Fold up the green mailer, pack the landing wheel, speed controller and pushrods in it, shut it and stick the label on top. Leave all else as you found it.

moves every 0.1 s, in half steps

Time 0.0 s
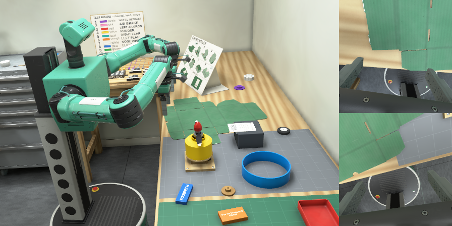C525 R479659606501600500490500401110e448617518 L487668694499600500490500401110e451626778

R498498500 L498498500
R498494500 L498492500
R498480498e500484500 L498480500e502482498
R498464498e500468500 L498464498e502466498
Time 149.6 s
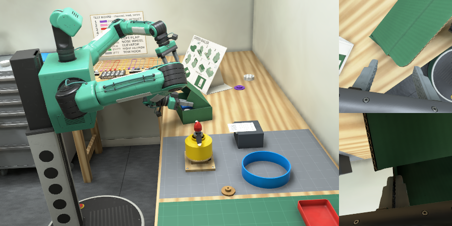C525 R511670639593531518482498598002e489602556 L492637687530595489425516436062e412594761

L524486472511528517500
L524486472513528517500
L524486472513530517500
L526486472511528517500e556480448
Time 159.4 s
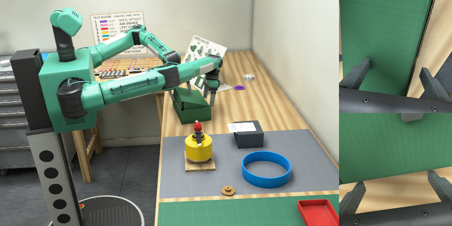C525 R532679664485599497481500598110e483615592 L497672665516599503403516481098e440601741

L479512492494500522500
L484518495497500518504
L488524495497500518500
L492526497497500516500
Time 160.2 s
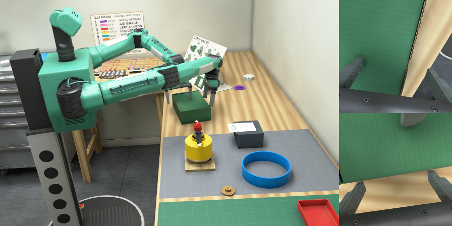C525 R532679664485599497481500598110e483615592 L495678664502600500402502481110e442606740

hold
R500484498 L496510498500500506500
R498464498
R498438498
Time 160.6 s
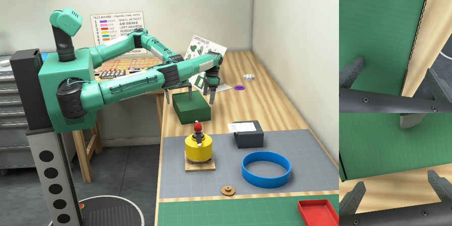C525 R532674664485599497481500598110e483613592 L495678664502600500402502481109e442606740

R499422492498498500481
R502446468493490491500
R504486444485480485472
R507504430483476481500
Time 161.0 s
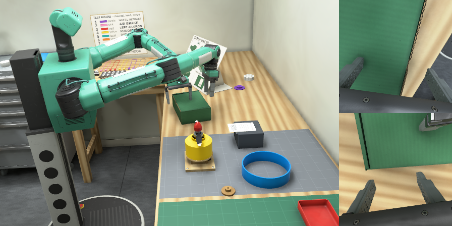C525 R533666656494599488472510595072e484605586 L495678664502600500402502481109e442606740

R505504432483476481481e512468451
R505504432481478481500e505466456 Le507502492
R507504434481478481480
R507502434481476481500
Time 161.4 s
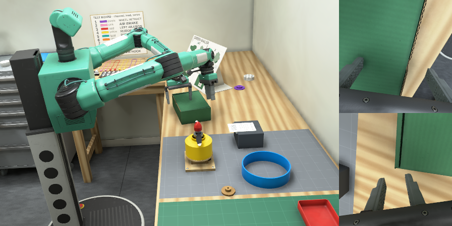C525 R535667641512596475458528586034e486597574 L495678664502600500402502481109e442605740

R507502434481476481500
R507502434483476481500
R509500436483476481500
R507500436481478481500
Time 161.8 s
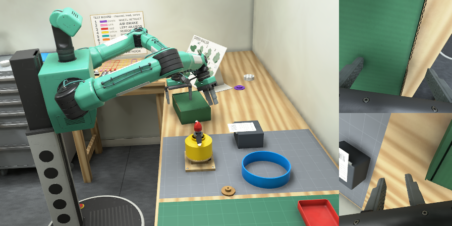C525 R537667627532588466449546572034e486590564 L495678664502600500402502481109e442605740

R507502436481478481500
R507500436481478481500
R507500438481478481500 L496508498
R509500438483476481500 L496496498
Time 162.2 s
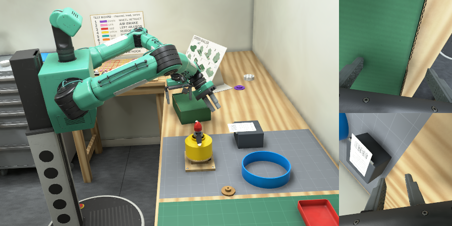C525 R538668613552577462446564555034e484585555 L495678664502600500402502481110e442605739

R507500438483476481500e497492458 L496480498
R505498438481478481500e502512446 L496450498
R503498438481478481500e507532436 L498432500500498502480
R505500438481476481500e505538430 L508450505500484500500
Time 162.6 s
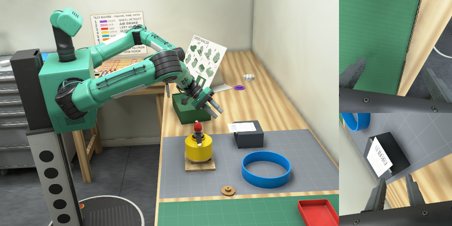C525 R540668599569563463448578536034e484586542 L495667664500600499402500479092e441601740

R506500440481476481500e501528438 L519478511500470500468
R506500446483480481500 L527492516500464502500
R503498454485482483500 L527494516500462500480
R500498470491488489500e494504471 L523494516500462500500
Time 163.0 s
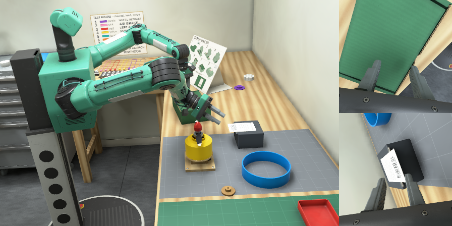C525 R541668588582549468455587518034e483588531 L501666668500600500412499452050e441599739

R499498484496494496500e499516482 L523492518500464500479
R498500494498498498500e503516492 L525492518500464498500
L525492516500464498500
R498498500 L525492516500464500500
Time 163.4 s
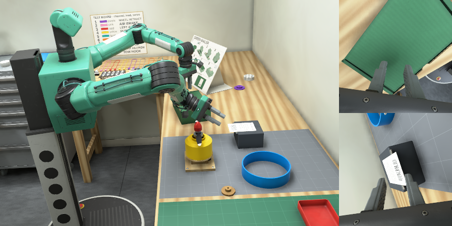C525 R541668587583547469456588516034e482590527 L507664671500600500429500430030e441599738

R498496500500500500500 L525492516500464500500
L523494516500464500500e507492488
L523494516500464500500e507492488
L525490516500464498500
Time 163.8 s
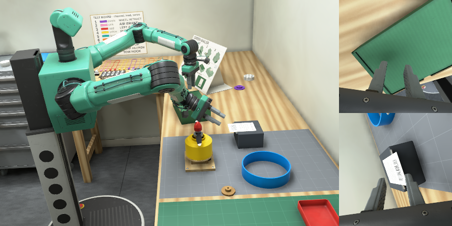C525 R541668587583547469456588516034e482590527 L513663675500600499451499413030e442597736

L525492516502464500500
L525492516500462500500
L523494516500462498500
L523492516500464498500
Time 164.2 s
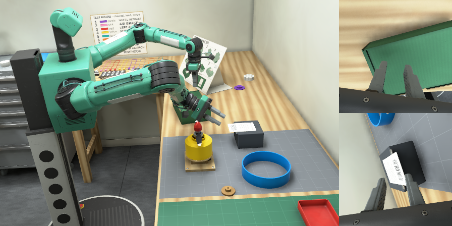C525 R541668587583547469456588516034e482590527 L519662679500600500478500402030e444597735

L523492516500464500500
L525492516500464500500e511496483
L525492516500464500500
L523492514500466500500
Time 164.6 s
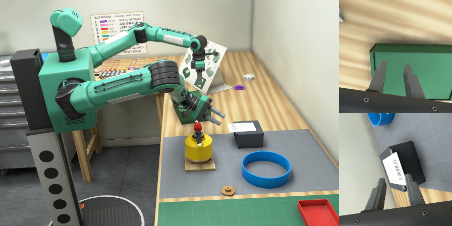C525 R541668587583547469456588516034e482590527 L525660682499600500506500400030e445596732

L519494513500472498500
L511494509500482498500
L504496504500490500500
hold
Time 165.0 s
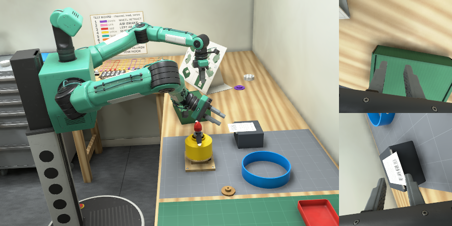C525 R541668587583547469456588516034e482590527 L527660684500600500519500402030e446596731

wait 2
L498498500
R498498502 L498498502
R500498502 L496498502
R500498502
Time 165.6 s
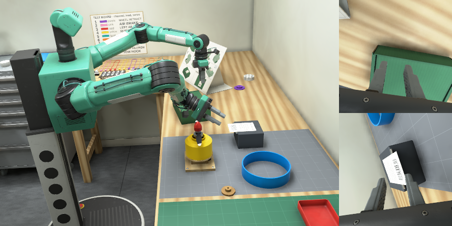C525 R542668587583547469456588516034e483590528 L527660684500600500519500402030e446596731

hold
hold
R515516493
R531532486
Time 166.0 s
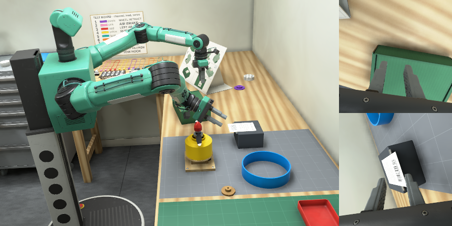C525 R544671587583547469456588516034e483591528 L527660684500600500519500402030e446596731

R535534485
R531526486500500500466
R517514491
R504502496
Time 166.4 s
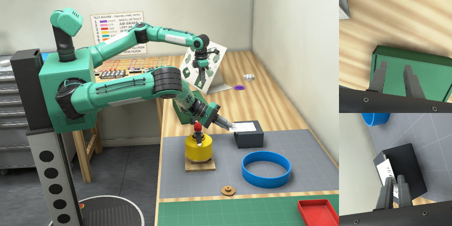C525 R550676584583547469456588516005e484596528 L527660684500600500519500402030e446596731

R500498500
hold
hold
R500498500
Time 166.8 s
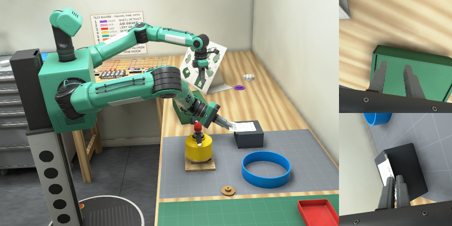C525 R550675584583546469456589515005e484596528 L527660684500600500519500402030e446596731

R502488500
R504474500
R510456501e492474497
R514436499
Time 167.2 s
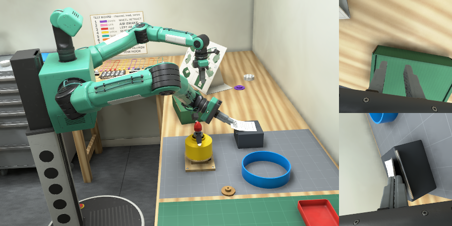C525 R552668584583547469456588516000e483592527 L527660684499600500519500402030e446596731

R510416501
R498412500
R480418501498500494500
R466432499495500488500e484464497
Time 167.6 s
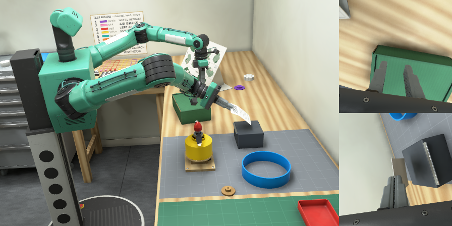C525 R550650584584544469459590515000e478583523 L527660684500600500519500402030e446596731

R472456500497500490500
R484476501498500496500
hold
hold
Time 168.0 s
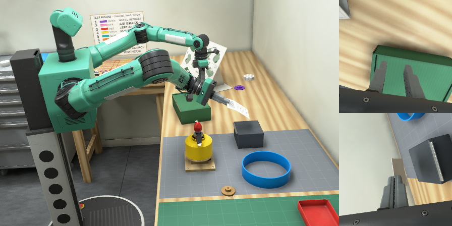C525 R548646584586541468461591514000e477579523 L527660684500600500519500402030e446596731

hold
hold
R475500538500498498500
R454502575498494498500
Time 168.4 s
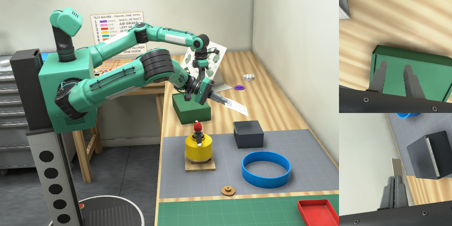C525 R544646590586540470462591514000e477579525 L527660684500600500519500402030e446596731

R447504588498494498500e519498574
R449504587500494498500e516498575
R449504587500494500500e514502575
R450504585500494500500
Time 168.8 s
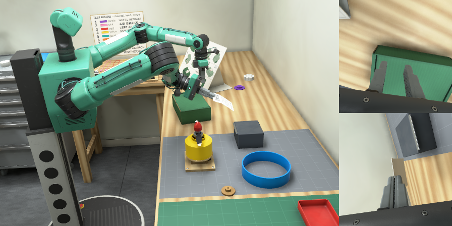C525 R533648609588540473462592511000e481578541 L527660684500600500519500402030e446596731

R450504585500492498500
R449504587500492498500
R449504587500494498500
R448504584500494500500
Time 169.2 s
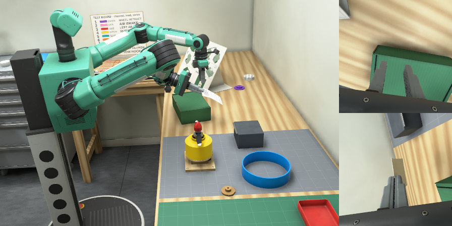C525 R522649629590539478462592509000e483581559 L527660684500600500519500402030e446596731

R448504582500494500500e494508582
R450504585500494498500
R450504585500492498500
R450504583500492498500
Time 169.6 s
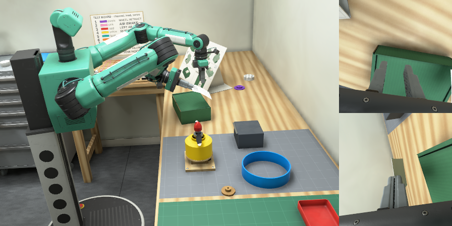C525 R511650648591538483463593507000e481583577 L527660684500600500519500402030e446596731

R454506575500494498500
R459508565500494500500
R473504542
R487500519
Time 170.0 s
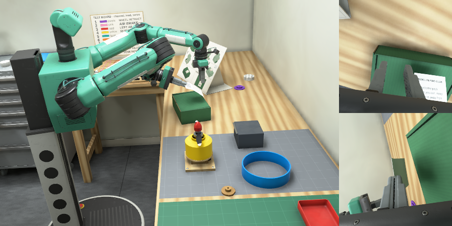C525 R504652661591538485463593506000e477586590 L527660684500600500519500402030e446596731

R494500506
hold
hold
hold
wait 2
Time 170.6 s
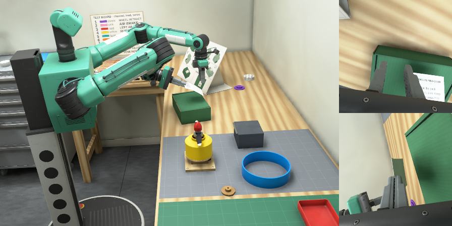C525 R504652661591538485463593506000e477586591 L527660684500600500519500402030e446596731

R500496494
hold
R498498496
hold
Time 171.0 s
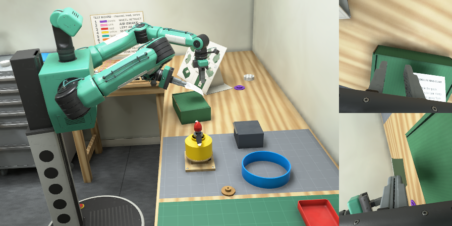C525 R504652661591538485463593506000e477586591 L527660684500600500519500402030e446596731

hold
R492510497
R486522497
R486528497
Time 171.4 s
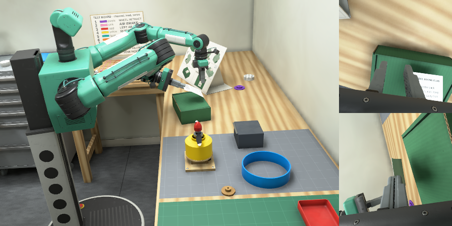C525 R502655661591538485463593506000e477588592 L527660684500600500519500402030e446597731

R488530497 L497500492
R490528497 L493512463
R494526496 L489524433e522508470
R492528493 L486532419e525508464
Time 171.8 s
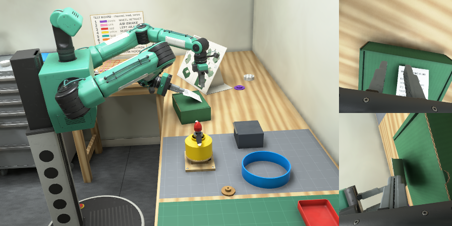C525 R501662660591538485463593506000e478592594 L526664675500600500519500402030e448597728

R488530495 L482538420e523510466
R486532497 L475550438e518524479
R486532497 L471558460e511530493
R488532497 L482548479500498500500e509522493
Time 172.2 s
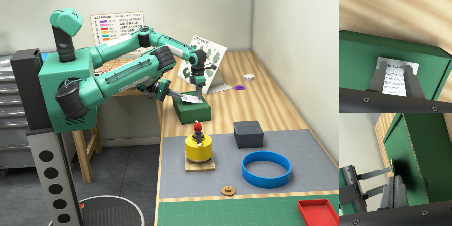C525 R498669660591538485463593506000e478596596 L520675663500600500519500402030e452601724

R492528497 L493528491
R494516496 L496510496
L496510498
hold
